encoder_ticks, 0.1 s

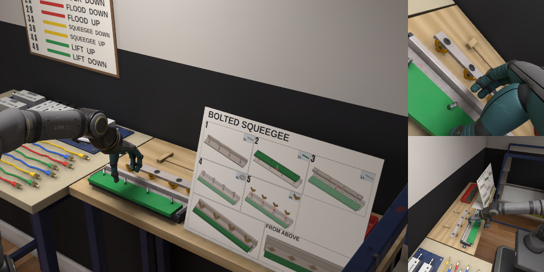R joints -66 11 -58 105 6 33 7, 522 93 73, 0 0 -100, 100 1 0, 53, tips 13 6 105, 18 71 106, 4 72 105. Torso joints 443. Base. Camera -307 -802 784, 71 54 -45, 60 -80 -2
1301,2176,1384,3238,2115,2422,2124,53,13,6,105,18,71,106,4,72,105,443,0,0,2048

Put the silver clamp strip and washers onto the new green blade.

1302,2181,1388,3231,2119,2425,2125,52,13,7,105,18,71,106,4,72,105,443,0,0,2048
